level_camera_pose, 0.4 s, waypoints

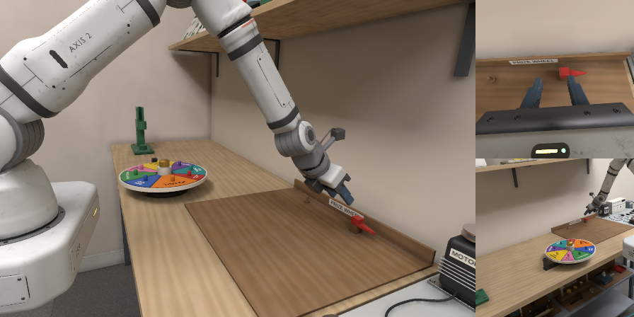R 268 268 666, 64 70 33, 46 0 -89, 42. Camera 374, 1 26 97, 100 -3 0
R567567417564570533546500411042

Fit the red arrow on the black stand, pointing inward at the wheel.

R574568414568567530541500409042
